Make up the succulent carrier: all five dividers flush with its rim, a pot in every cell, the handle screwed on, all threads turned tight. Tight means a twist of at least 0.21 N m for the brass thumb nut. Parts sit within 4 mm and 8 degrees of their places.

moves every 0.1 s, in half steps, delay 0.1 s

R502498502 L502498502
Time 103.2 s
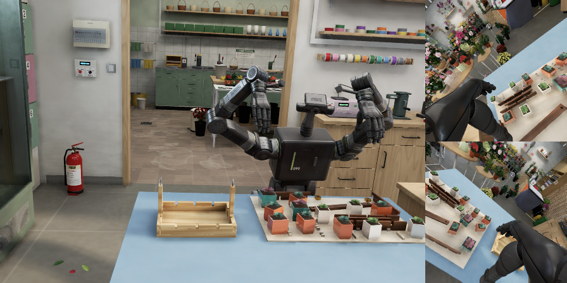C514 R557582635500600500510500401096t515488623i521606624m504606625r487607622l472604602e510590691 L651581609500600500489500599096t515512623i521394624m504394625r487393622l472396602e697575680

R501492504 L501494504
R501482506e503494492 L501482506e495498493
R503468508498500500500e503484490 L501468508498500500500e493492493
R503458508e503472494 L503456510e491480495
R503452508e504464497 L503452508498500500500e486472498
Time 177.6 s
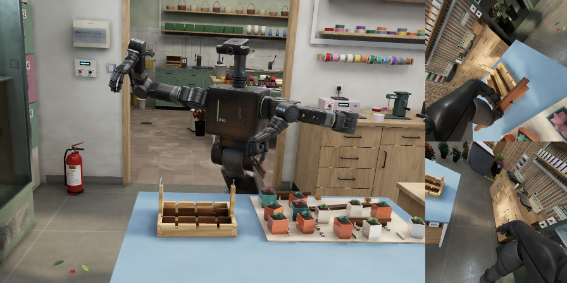C514 R401560707500600500453500412096t515488623i521606624m504606625r487607622l472604602e409568782 L546609597501597476600501509004t515465625i524445626m506446626r490459560l479460555e640574639

L394488464
L392486460500500502500
L397490454
L400494449e398492462
L404510447e401496471
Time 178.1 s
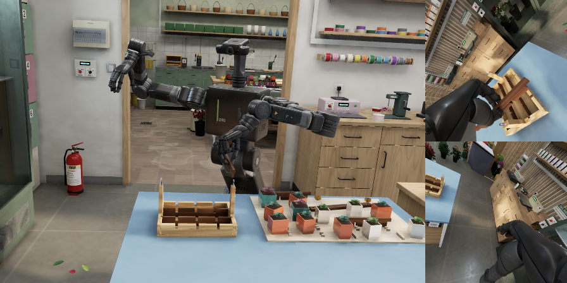C514 R401560706500600500453500412096t515488623i521606624m504606625r487607622l472604602e409568782 L519606587501597477600501509004t515465625i524445626m506446626r490459560l479460555e614574622

L412534448
L425562454
L444586464
L463600475498502502500
L480608483t501492498m500503499r499499499
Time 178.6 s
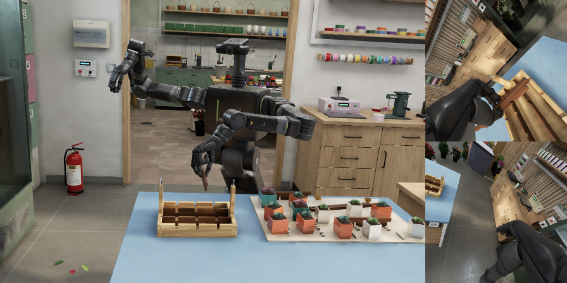C514 R401561706500600500453500412096t515488623i521606624m504606625r487607622l472604602e409568782 L497617575501597477600501509004t515465625i524445626m506446626r490459560l479460555e592578617

L491600491e485542504
L499582496
L502556498
L504534501
L504518503
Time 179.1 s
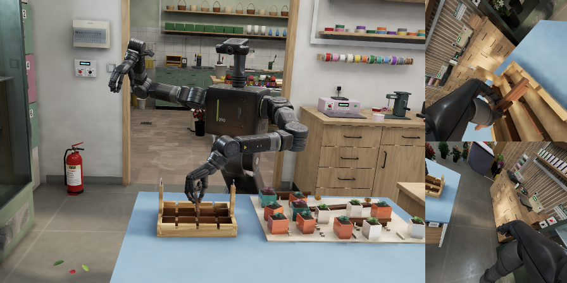C514 R401561706500600500453500412096t515488623i521606624m504606625r487607622l472604602e409568782 L493640572501597476600501508004t515464625i524445626m507445627r490459560l479460555e587588617

hold
hold
hold
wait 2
L504498501
L508498501
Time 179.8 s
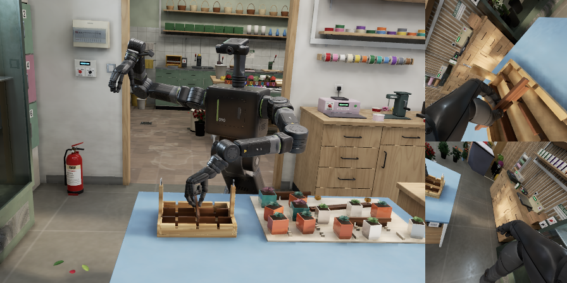C514 R401561706500600500453500412096t515488623i521606624m504606625r487607622l472604602e409568782 L494642572500597476600502508004t515464625i524445626m507445627r490459560l479460555e587589618

hold
hold
hold
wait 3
L502498500
L502500502498500502500m499504498
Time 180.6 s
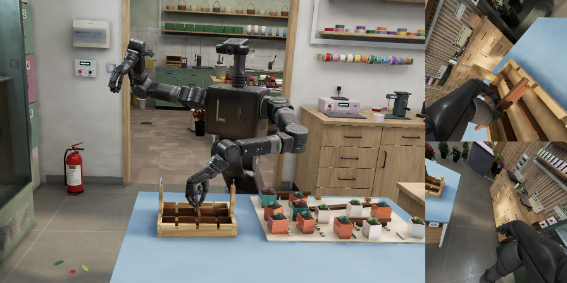C514 R401561706500600500453500412096t515488623i521606624m504606625r487607622l472604602e409568782 L494642573500597476600502508004t515464625i524445626m507445627r490459560l479460555e588589618

L501500504496502501500
L501502504496502501500
L502500502496504503500
L500502502496504503500
L500500502496502503500
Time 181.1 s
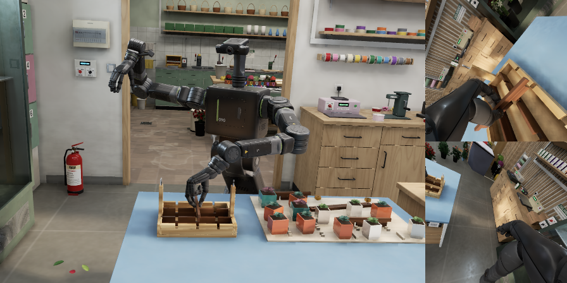C514 R401561706500600500453500412096t515488623i521606624m504606625r487607622l472604602e409568782 L494643573498596473600504506004t515464625i524445626m506445626r490459560l479460555e589590618

hold
hold
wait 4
L504498501500500498500
L504498501502502498500
L504500501502504498500
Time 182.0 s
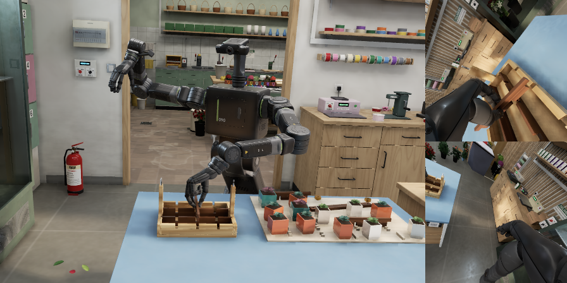C514 R401561706500600500453500412096t515488623i521606624m504606625r487607622l472604602e409568782 L494643573498596471600504506004t515464625i524445626m506445626r490459560l479460555e589590618

L504506499
L504508501
L502508500
L502506500
hold
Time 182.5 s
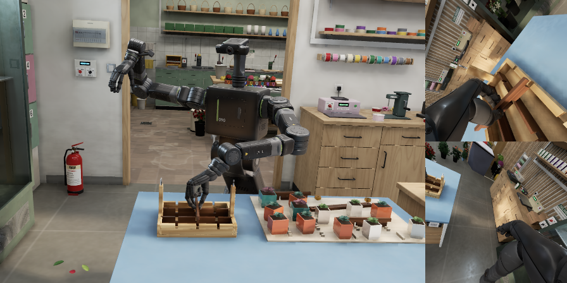C514 R401561706500600500453500412096t515488623i521606624m504606625r487607622l472604602e409568782 L494645573498596472600503504004t515464625i524445626m506446626r490459560l479460555e589591618

hold
hold
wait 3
L502500502
hold
L502502502
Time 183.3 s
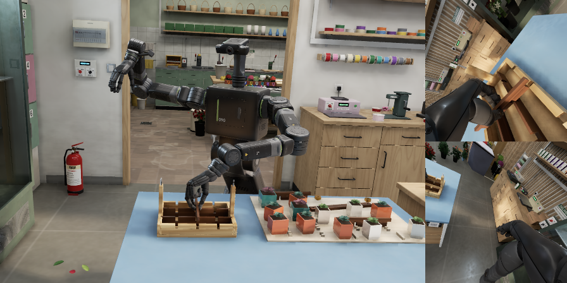C514 R401561706500600500453500412096t515488623i521606624m504606625r487607622l472604602e409568782 L494645573498596472600503504004t515464625i524445626m506446626r490459560l479460555e589591618

L502506500
L502510500
L502510500
L502508500
L502508500
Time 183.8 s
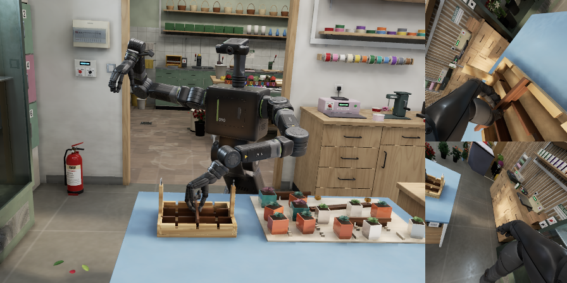C514 R401561706500600500453500412096t515488623i521606624m504606625r487607622l472604602e409568782 L494648573498596472600503504004t515464625i524445626m506446626r490459560l479460555e588592618

L502508500
L502510500
L504508501
L506504501500498500500
L506502503
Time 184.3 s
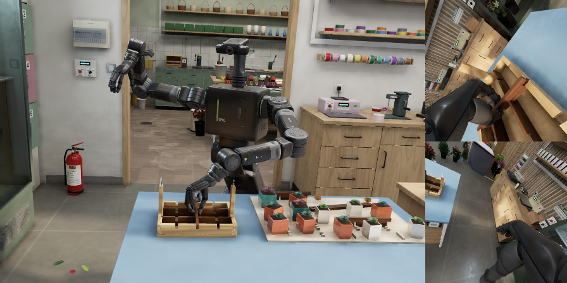C514 R401561706500600500453500412096t515488623i521606624m504606625r487607622l472604602e409568782 L494650573498596472600503504004t515464625i524445626m506445626r490459560l479460555e588593619

L506500501500502500500
L504500501500504500500
L500500500
L498502502
L498500502500498500500
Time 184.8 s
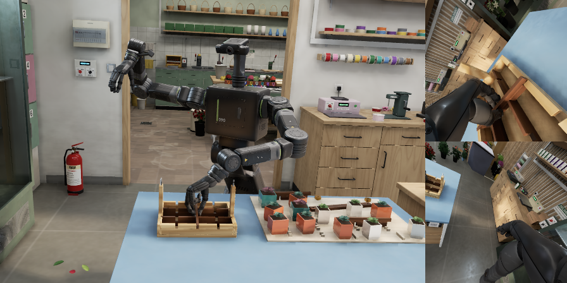C514 R401561706500600500453500412096t515488623i521606624m504606625r487607622l472604602e409568782 L494651573498596472600503503004t515464625i524445626m506445627r490459560l479460555e588594619

L500500502500496500500
L502500502
L504502501
L504506501500502500500
L504506501
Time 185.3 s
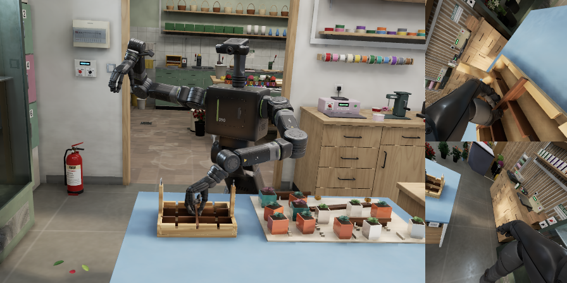C514 R401561706500600500453500412096t515488623i521606624m504606625r487607622l472604602e409568782 L494652573499596472600503505004t515464625i524445626m506445627r490459560l479460555e588594619

L502506500
L502504500
hold
hold
hold
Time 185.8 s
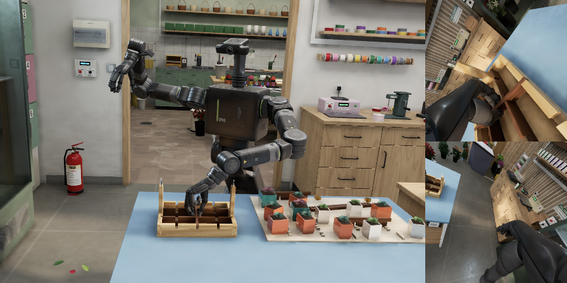C514 R401561706500600500453500412096t515488623i521606624m504606625r487607622l472604602e409568782 L494653573499596472600503504004t515464625i524445626m506446626r490459560l479460555e587595619

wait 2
Lt500496499i499502499m500502499
L504502501t501500500i500501500m500501500
Lt500501500i500499500m500499500
L502498500t500502500i500498500m500498500
L502480500t500502500i500497500m500497500
L506458501t500503500i500497500m500497500e509474493
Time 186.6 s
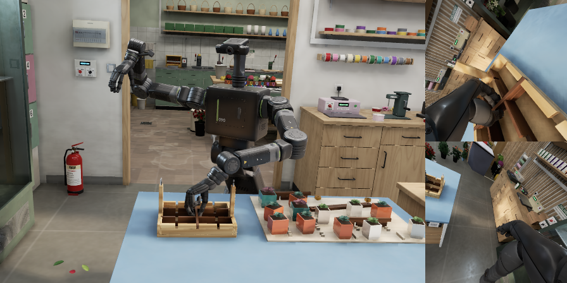C514 R401561706500600500453500412096t515488623i521606624m504606625r487607622l472604602e409568782 L494653574499596472600503504007t515466625i524444626m506444627r490459560l479460555e588595619

L517432510t500504499i500494499m500494499r500500502l500500502
L533418524t500499499i500499499m500498499r500501504
L555424543500496502500t500502499i500496499m500495499r500501505l500500503
L573444556502494502500t500501500i500497500m500497500r500501503
L584468565502494500500r500500502l500500502
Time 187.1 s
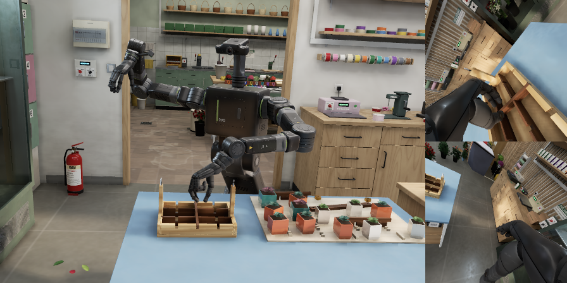C514 R401561706500600500453500412096t515488623i521606624m504606625r487607622l472604602e409568782 L499638578498596472600503505014t515468624i524439625m506439626r490459563l478460557e597587618

L590482566502494500500
L597494559504492501500r500500501e600486535
L602498550504490501500e601484543
L606500536504488501500l501501501e600484551
L612502525504488501500e595484559
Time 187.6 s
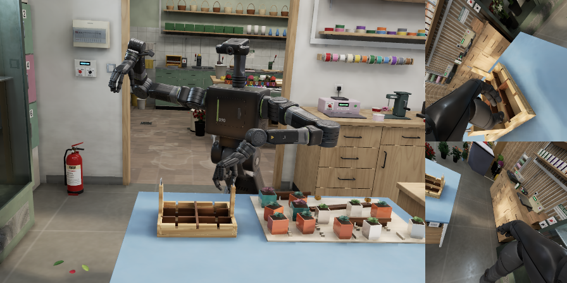C514 R401560706500600500453500412096t515488623i521606624m504606625r487607622l472604602e409568782 L522633594499596473599504512019t515470625i524436625m506436626r490460565l478460559e622583627

L614502511504486501500e590480564
L615500503504482503500
L613500497504478503500
L614500493504476503500
L612500488506472503500
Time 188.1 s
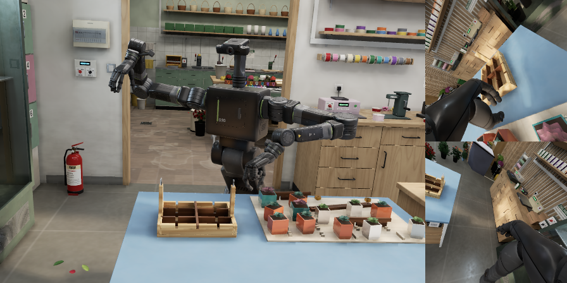C514 R401560707500600500453500412096t515488623i521606624m504606625r487607622l472604602e409568782 L551634598501597475596506527019t515470625i524436625m506436626r490460566l479461559e645578644

L609500484505468505500
L605500481505464505500
L599500481503462504500
L591500480503462506500
L585502481503462506500
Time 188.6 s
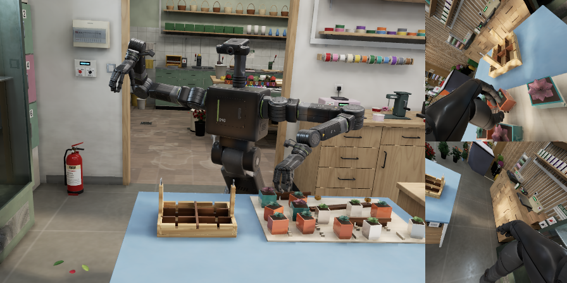C514 R401560707500600500453500412096t515488623i521606624m504606625r487607622l472604602e409568782 L579634595503598480584508553019t515470625i524436625m506436626r490460566l479461559e658572664

L579500480503462506500
L573500481503462506500e513494538
L571500481503462506500
L571500481501464506500
L571500481501464506500
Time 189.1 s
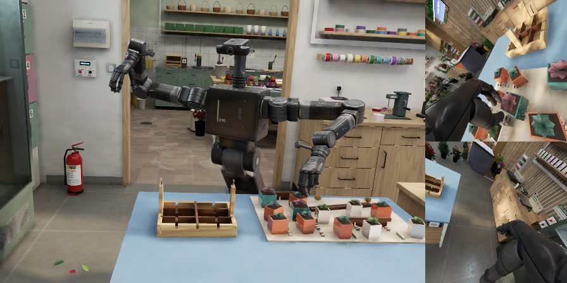C514 R401560707500600500453500412096t515488623i521606624m504606625r487607622l472604602e409568782 L599634591503599483561511578019t515470625i524436625m506436626r490460566l479461559e662568675

L571500481501462506500
L573500481499462506500
L575500480499462506500
L581500478499462508500e507506525
L586498477499462508500
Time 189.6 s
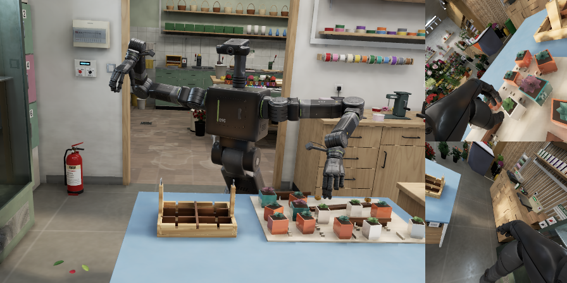C514 R401560707500600500453500412096t515488623i521606624m504606625r487607622l472604602e409568782 L619634587502599484531514594019t515470625i524436625m506436626r490460566l479461559e663567682

L596502476497464506500
L602508475497466506500
L600520477497470506500
L592534478497474504500
L563544484500484500500
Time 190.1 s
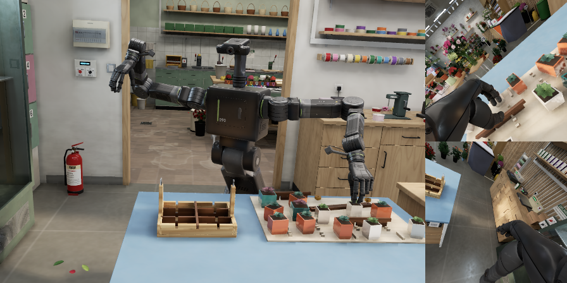C514 R401560707500600500453500412096t515488623i521606624m504606625r487607622l472604602e409568782 L643636582500599483500517599019t515470625i524436625m506436626r490460566l479461559e664567685

L534548490500494500500
L511538495
L502524498
L496510499
hold
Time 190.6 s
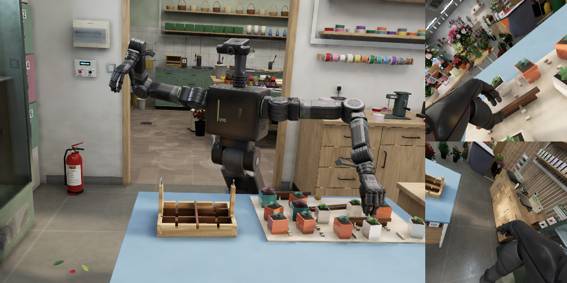C514 R401560707500600500453500412096t515488623i521606624m504606625r487607622l472604602e409568782 L653646580501598482493518598019t515470625i524436625m506436626r490460566l479461559e664569681

hold
hold
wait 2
L494500497
hold
hold
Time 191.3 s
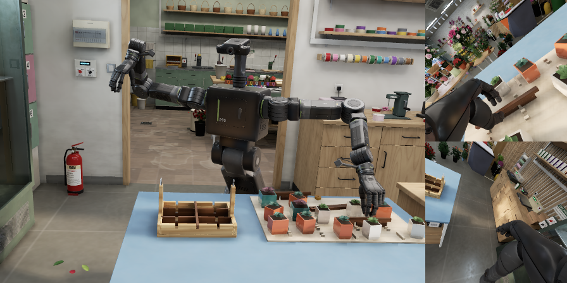C514 R401560707500600500453500412096t515488623i521606624m504606625r487607622l472604602e409568782 L652647580501598482493518598019t515470625i524436625m506436626r490460566l479461559e663569681

L498498498
hold
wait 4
L496512497
L496524497
L496528497
